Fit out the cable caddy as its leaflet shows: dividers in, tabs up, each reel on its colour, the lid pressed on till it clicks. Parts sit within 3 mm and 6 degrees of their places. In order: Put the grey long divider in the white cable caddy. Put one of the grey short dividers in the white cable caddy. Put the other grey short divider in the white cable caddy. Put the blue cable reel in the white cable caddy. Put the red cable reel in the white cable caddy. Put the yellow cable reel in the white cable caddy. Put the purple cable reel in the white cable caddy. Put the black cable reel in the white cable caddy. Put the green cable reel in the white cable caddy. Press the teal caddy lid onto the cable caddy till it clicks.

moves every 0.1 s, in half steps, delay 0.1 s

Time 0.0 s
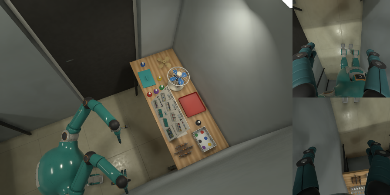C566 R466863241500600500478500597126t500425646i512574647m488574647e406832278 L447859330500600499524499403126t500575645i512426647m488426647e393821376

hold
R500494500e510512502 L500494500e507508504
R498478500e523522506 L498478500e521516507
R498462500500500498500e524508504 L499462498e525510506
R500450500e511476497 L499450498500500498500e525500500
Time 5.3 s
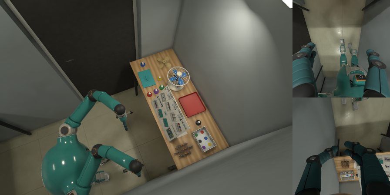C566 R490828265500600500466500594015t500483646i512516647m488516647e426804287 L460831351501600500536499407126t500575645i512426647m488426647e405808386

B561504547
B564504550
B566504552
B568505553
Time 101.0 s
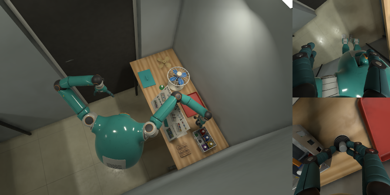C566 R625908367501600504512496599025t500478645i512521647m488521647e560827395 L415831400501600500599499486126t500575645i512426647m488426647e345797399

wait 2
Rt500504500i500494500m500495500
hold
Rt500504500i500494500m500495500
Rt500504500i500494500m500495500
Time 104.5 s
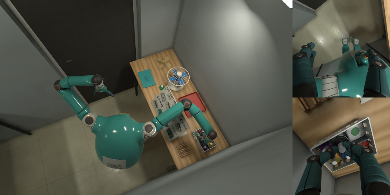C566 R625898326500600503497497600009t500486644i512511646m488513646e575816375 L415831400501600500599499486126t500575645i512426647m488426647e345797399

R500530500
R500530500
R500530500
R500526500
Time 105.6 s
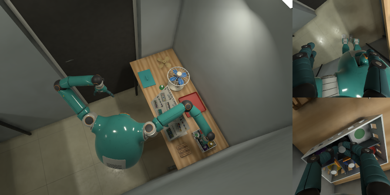C566 R625907325500600503497497600008t500486644i512511646m488512646e577820373 L415831400501600500599499486126t500575645i512426647m488426647e345797399

Rt500499500i500501500m500501500
Rt500498500i500503500m500503500
Rt500497499i500503499m500503499
Ri500503500
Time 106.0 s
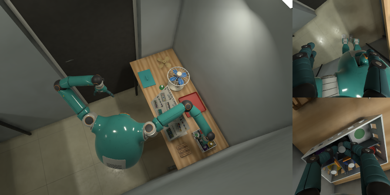C566 R625907325500600503497497600013t500483645i512512647m488514646e577820374 L415831400501600500599499486126t500575645i512426647m488426647e345797399

Ri500502500m500502500
Rt500501500
R500486500
R500462500
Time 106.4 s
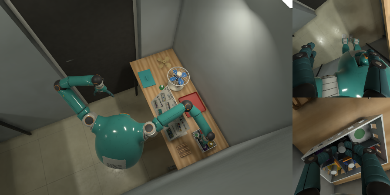C566 R625907325500600503497497600016t500482644i512515646m488516646e577820374 L415831400501600500599499486126t500575645i512426647m488426647e345797399

R498440512t500500501i500503500m500501500
R493426533t500499500m500501500
R484430559500502498500t500498500i500503500
R477446580t500498500m500501500e443472555
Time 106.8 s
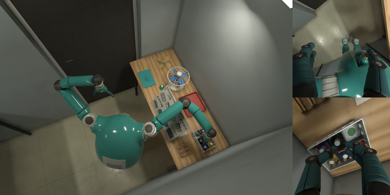C566 R624893330500600503498497600018t500482645i512517646m488517646e573816378 L415831399501600500599499486126t500575645i512426647m488426647e345797399

R473458593500502498500m500501501e436478558
R470466597t500499501e431484556
R468470600502502498500
R466470598
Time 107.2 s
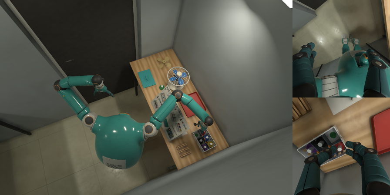C566 R618884351502600503499497600021t500480645i512518646m488519647e559811390 L415831400501600500599499486126t500575645i512426647m488426647e345796399

R461472597500502498500
R459474595500502498500
R455474593
R451474592502502498500
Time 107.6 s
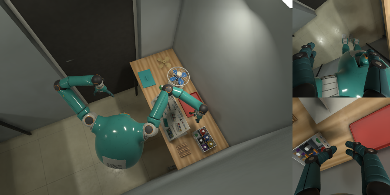C566 R609878372505600503501497600021t500480646i512518646m488519647e542809401 L415831400501600500599499486126t500575645i512426647m488426647e345796399

R446476591
R444476589500502498500
R442474587e419494512
R442472587500502498500
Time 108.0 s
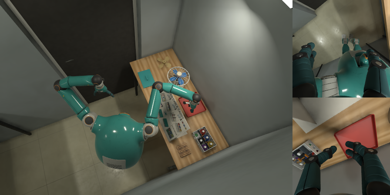C566 R598872392507600503502497600021t500480646i512518646m488519647e523810407 L415831400501600500599499486126t500575645i512426647m488426647e345796399

R442470587502502498500
R444470585502502498500
R444470585
R444470587500502498500
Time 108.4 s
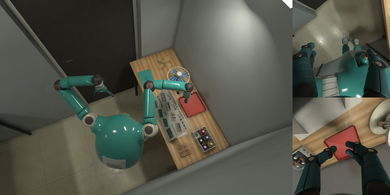C566 R585866411509600503504497600021t500480646i512518646m488519647e507810408 L415831400501600500599499486126t500575645i512426647m488426647e345797399

R446468587
R446468587500502498500
R444470587502502498500
R442472585502502498500e473498494
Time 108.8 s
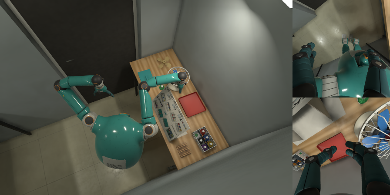C566 R573859430511599502505497600021t500480646i512518646m488519647e497812407 L415831400501600500599499486126t500575645i512426647m488426647e345797399

R439478584500502498500e479500495
R433486582500502498500e479508497
R428500577502502498500e478514499
R423516566502502498500e469520498
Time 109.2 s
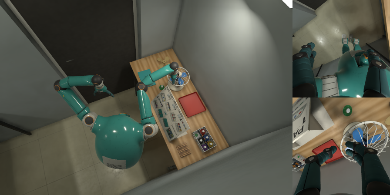C566 R560854449514599502507497600021t500480646i512518646m488519647e492813407 L415831400501600500599499486126t500575645i512426647m488426647e345796399

R421538552502504498500e459530496
R426564533500504498500e453540495
R438580519500502498500
R453594509499502496500
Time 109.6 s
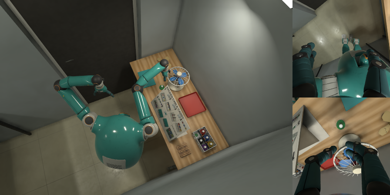C566 R543865459516599501509497600021t500480646i512518646m488519647e483819406 L415831400501600500599499486126t500575645i512426647m488426647e345796399

R470600504
R488604504500502498500
R501592504502502498500
R505570503502502498500
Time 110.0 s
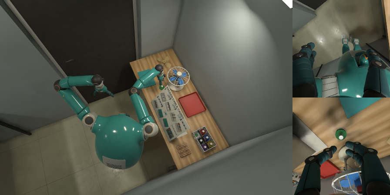C566 R538887460518598501511497599021t500480646i512518646m488519647e476832405 L415831400501600500599499486126t500575645i512426647m488426647e345796399

R506542501
R502518502
hold
hold
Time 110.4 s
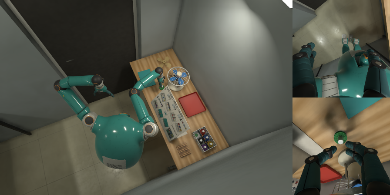C566 R539894461519598501512496599021t500480646i512518646m488519647e476837405 L415831400501600500599499486126t500575645i512426647m488426647e345796399

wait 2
R504518497t500498500i500503500m500502500
R507538493
R507550493i500502500e502518500
R508546497e504516501
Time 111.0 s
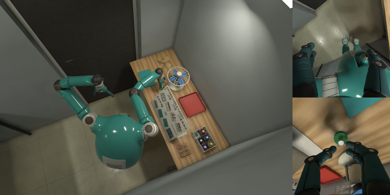C566 R539898460519598501512497599024t500479646i512520646m488520647e476839405 L415831400501600500599499486126t500575645i512426647m488426647e345797399

R508538497e504516501
R506530497
R502514500
hold
